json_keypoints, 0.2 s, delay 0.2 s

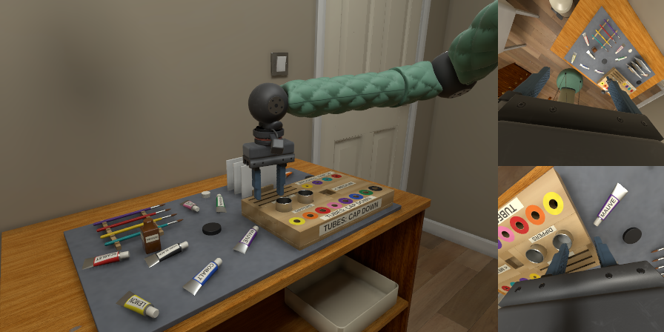R 611 -344 109, 0 0 -100, 66 76 0, 48. L 840 -37 625, 0 0 -100, 0 -100 0, 110. Camera 327 302 403, 44 -84 -31, -89 -45 -3
{"right": {"points": [610.7, -344.1, 228.7, 588.7, -369.6, 108.6, 633.6, -317.9, 108.9]}, "left": {"points": [840.3, -36.8, 745.2, 840.1, -101.5, 625.1, 840.1, 28.5, 625.3]}}

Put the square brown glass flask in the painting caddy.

{"right": {"points": [681.8, -274.9, 239.4, 660.9, -302.6, 119.5, 703.2, -248.7, 119.3]}, "left": {"points": [842.0, -37.0, 744.1, 841.7, -101.8, 624.0, 841.7, 28.2, 624.2]}}
